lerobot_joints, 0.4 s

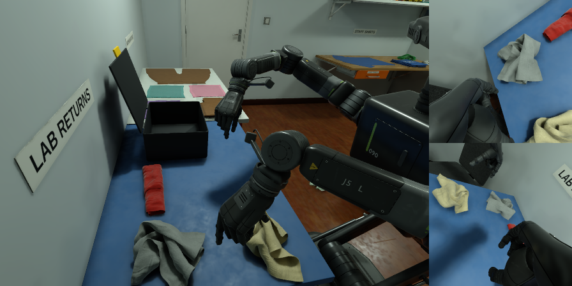R joints 133 53 -117 95 120 -53 -17, 545 -218 195, -1 0 -100, 64 77 0, 24, tips 15 20 124, 15 74 125, 6 44 74, -10 40 66, -21 39 60. L joints 114 30 -98 80 83 -81 61, 604 142 150, -26 -4 -97, -95 -17 26, 72, tips 15 12 123, 15 -106 124, 6 -44 76, -10 -40 68, -22 -39 63. Torso joints 188. Base. Camera 749 437 577, -19 -82 -53, -98 19 5
{"right_j1.pos": 132.9, "right_j2.pos": 53.0, "right_j3.pos": -117.4, "right_j4.pos": 95.2, "right_j5.pos": 119.7, "right_j6.pos": -53.4, "right_j7.pos": -16.7, "right_grip.pos": 25, "right_thumb_x.pos": 14.6, "right_thumb_y.pos": 19.9, "right_thumb_z.pos": 124.2, "right_index_x.pos": 15.0, "right_index_y.pos": 74.1, "right_index_z.pos": 125.2, "right_middle_x.pos": 6.2, "right_middle_y.pos": 44.1, "right_middle_z.pos": 73.9, "right_ring_x.pos": -9.7, "right_ring_y.pos": 39.8, "right_ring_z.pos": 66.1, "right_little_x.pos": -21.3, "right_little_y.pos": 39.2, "right_little_z.pos": 59.7, "left_j1.pos": 113.8, "left_j2.pos": 29.5, "left_j3.pos": -97.6, "left_j4.pos": 80.3, "left_j5.pos": 83.3, "left_j6.pos": -81.4, "left_j7.pos": 61.4, "left_grip.pos": 75, "left_thumb_x.pos": 14.7, "left_thumb_y.pos": 11.8, "left_thumb_z.pos": 123.1, "left_index_x.pos": 15.3, "left_index_y.pos": -105.7, "left_index_z.pos": 123.6, "left_middle_x.pos": 6.2, "left_middle_y.pos": -43.9, "left_middle_z.pos": 75.8, "left_ring_x.pos": -9.8, "left_ring_y.pos": -40.3, "left_ring_z.pos": 67.6, "left_little_x.pos": -21.8, "left_little_y.pos": -39.0, "left_little_z.pos": 63.0, "t1.pos": 187.9, "forward.pos": 0.0, "left.pos": 0.0, "turn_left.pos": 0.0}

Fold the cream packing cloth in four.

{"right_j1.pos": 132.8, "right_j2.pos": 52.6, "right_j3.pos": -117.6, "right_j4.pos": 96.0, "right_j5.pos": 119.2, "right_j6.pos": -53.2, "right_j7.pos": -16.0, "right_grip.pos": 25, "right_thumb_x.pos": 14.7, "right_thumb_y.pos": 19.7, "right_thumb_z.pos": 124.2, "right_index_x.pos": 14.9, "right_index_y.pos": 73.5, "right_index_z.pos": 125.2, "right_middle_x.pos": 6.2, "right_middle_y.pos": 44.1, "right_middle_z.pos": 73.6, "right_ring_x.pos": -9.7, "right_ring_y.pos": 39.8, "right_ring_z.pos": 66.1, "right_little_x.pos": -20.7, "right_little_y.pos": 39.3, "right_little_z.pos": 59.3, "left_j1.pos": 113.6, "left_j2.pos": 29.9, "left_j3.pos": -97.5, "left_j4.pos": 81.8, "left_j5.pos": 83.5, "left_j6.pos": -81.6, "left_j7.pos": 61.9, "left_grip.pos": 70, "left_thumb_x.pos": 14.7, "left_thumb_y.pos": 8.8, "left_thumb_z.pos": 124.1, "left_index_x.pos": 15.3, "left_index_y.pos": -102.7, "left_index_z.pos": 124.5, "left_middle_x.pos": 5.9, "left_middle_y.pos": -43.5, "left_middle_z.pos": 74.8, "left_ring_x.pos": -9.5, "left_ring_y.pos": -40.2, "left_ring_z.pos": 67.0, "left_little_x.pos": -20.8, "left_little_y.pos": -39.0, "left_little_z.pos": 60.0, "t1.pos": 187.9, "forward.pos": 0.0, "left.pos": -0.1, "turn_left.pos": 0.0}
